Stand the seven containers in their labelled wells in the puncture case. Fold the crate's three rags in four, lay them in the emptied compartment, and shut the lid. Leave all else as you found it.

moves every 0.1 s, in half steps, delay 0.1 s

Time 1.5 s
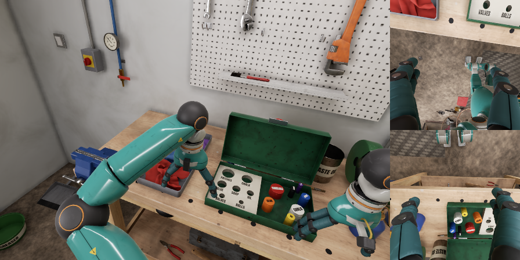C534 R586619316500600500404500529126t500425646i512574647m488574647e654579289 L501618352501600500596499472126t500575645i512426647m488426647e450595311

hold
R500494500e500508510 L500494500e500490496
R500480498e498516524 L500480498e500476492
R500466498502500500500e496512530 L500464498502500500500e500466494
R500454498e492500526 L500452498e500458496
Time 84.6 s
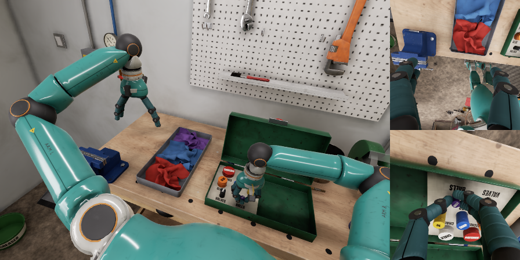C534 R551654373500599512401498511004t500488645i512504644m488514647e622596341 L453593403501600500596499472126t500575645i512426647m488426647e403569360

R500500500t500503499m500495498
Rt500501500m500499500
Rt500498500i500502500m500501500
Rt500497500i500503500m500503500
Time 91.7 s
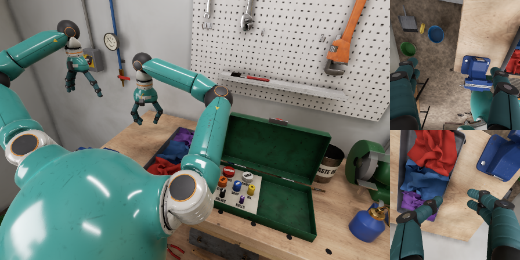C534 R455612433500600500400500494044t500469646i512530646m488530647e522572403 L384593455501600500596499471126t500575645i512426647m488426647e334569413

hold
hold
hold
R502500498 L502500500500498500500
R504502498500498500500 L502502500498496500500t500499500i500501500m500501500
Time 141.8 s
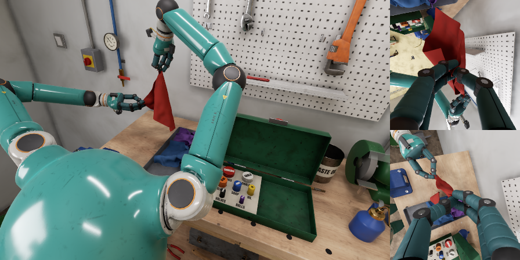C534 R467564458481588543557474578000t500497643i512503645m488505645e525551389 L443606462600502500501467594000t500501645i512498647m488496646e331581416

R496508498504476486500 L486496502494504514500
R496508496504476486500 L486494502494504514500
R494508496504476486500 L484496502496502512500
R494510498506474486500 L484496502496502512500
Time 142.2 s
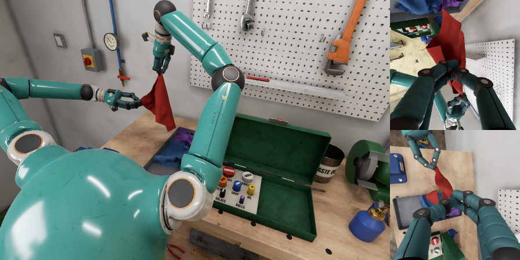C534 R466567457483589542536466587000t500497643i512503645m488505646e525552390 L439605463599513496508472596000t500501645i512498647m488496646e330578414

R496510498506474486500 L484496502496504512500
R496510498504476486500 L484496502496504514500
R496510496504476486500 L484496502496502514500
R494510496504476484500e498496498 L484496502496502512500
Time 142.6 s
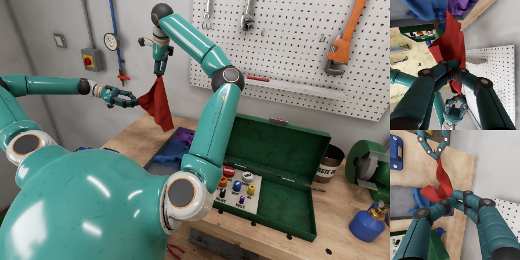C534 R465569457485589542514460590000t500497643i512503645m488505646e525553390 L435604463597522493513476596000t500501645i512498647m488497646e330577412

R494510498504476484500 L484496502496504512500
R492510496504474486500 L484494500496502512500
R494516496500474486500 L484498500498500514500
R494514496500476486500 L482496500504498514500
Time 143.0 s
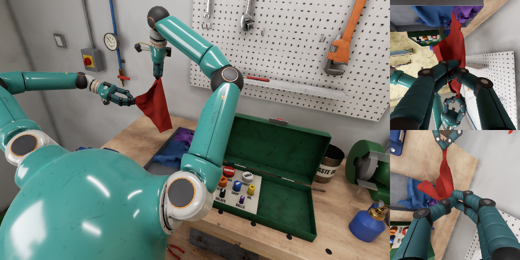C534 R463571456487590542492457590000t500497643i512503645m488505646e524553391 L431604463595531490516480597000t500501645i512498647m488497646e330575411

R492514496500476486500 L482496500506496512500
R490516494498476486500 L482496500504496512500
R490518494498474484500 L484494500504498512500
R492518496498474484500 L484496500504498512500
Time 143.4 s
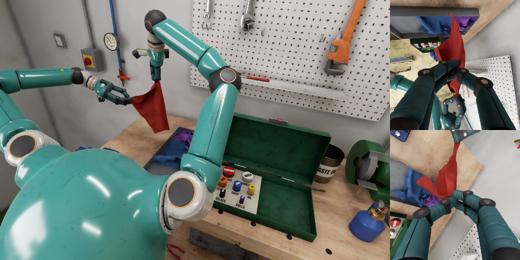C534 R462575455490591540471459587000t500497642i512503645m488505646e523554392 L427603463591540494516479596000t500500644i512498647m488497646e328574409

R492518496498476484500 L484496500504496512500
R490518494498476486500 L482496500506496512500
R488518494500476486500 L482496500506496512500
R490518494500476486500 L482494500504496512500
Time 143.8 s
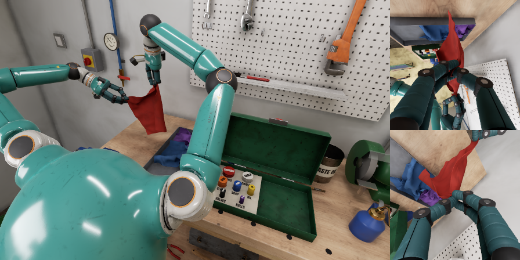C534 R460579454493593537450465579000t500497642i512503645m488505646e521556394 L423603463587549498515477596000t500500644i512498647m488497646e326574406

R490518494498474484500 L482496500504498512500
R488520494498474484500e490500502 L482496502504498512500
R488520494498476486500t500514492 L482496502504496512500e494506494
R490518492498476486500 L482496500506496514500
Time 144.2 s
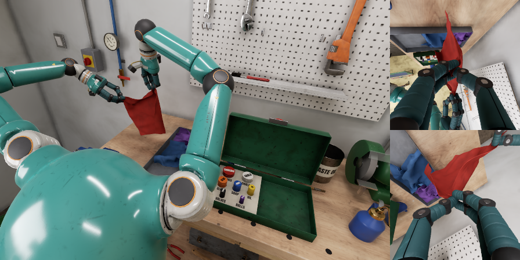C534 R458583452497594535432473568000t500497642i512503645m488505646e519556395 L419602463583556501516475596000t500500644i512499647m488496647e325574404

R490520492498474484500 L482498498504496514500
R488518494500474484500 L482492500504496512500
R488520494500476486500 L482496500504498512500t500482489
R490520494498476486500 L482496500506498512500
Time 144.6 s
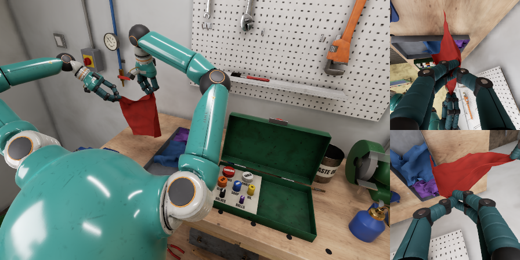C534 R455587451501594534418482554000t500497642i512503645m488505646e516557396 L415601464577564506515473595000t500500644i512499647m488496647e324575403

R490520494498476486500 L482496500506496512500
R490520494498474484500 L482496500504496512500
R490520492498474484500 L484496500504496512500
R488520492500476486500 L484498500504496512500
